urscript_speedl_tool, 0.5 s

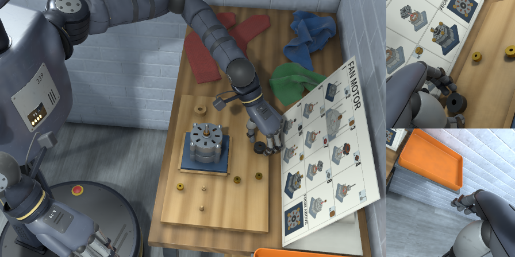R -196 772 353, 0 100 0, 92 0 -38, 96, tips 15 -12 123, 21 106 124, 4 106 125, -13 107 122, -28 104 102. L 186 1012 766, 0 100 0, -71 0 70, 41, tips 15 -19 124, 23 -74 126, 6 -75 125, -10 -40 66, -21 -39 60. Camera 1049, 0 78 63, 100 0 0

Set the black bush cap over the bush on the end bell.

speedl(in_tool([0.000, 0.000, 0.000, 0.00, 0.00, 0.00]), a=5) # right
rq_move(0) # right
set_thumb([0.000, 0.000, 0.000]) # right
set_index([0.000, 0.000, 0.000]) # right
set_middle([0.000, 0.000, 0.000]) # right
set_ring([0.000, 0.000, 0.000]) # right
set_little([0.000, 0.000, 0.000]) # right
speedl(in_tool([-0.001, 0.000, 0.006, 0.00, 0.00, 0.00]), a=5) # left
rq_move(174) # left
set_thumb([-0.001, -0.004, 0.002]) # left
set_index([0.001, 0.010, 0.001]) # left
set_middle([0.000, 0.008, 0.001]) # left
set_ring([0.000, 0.000, 0.000]) # left
set_little([-0.001, 0.000, 0.001]) # left
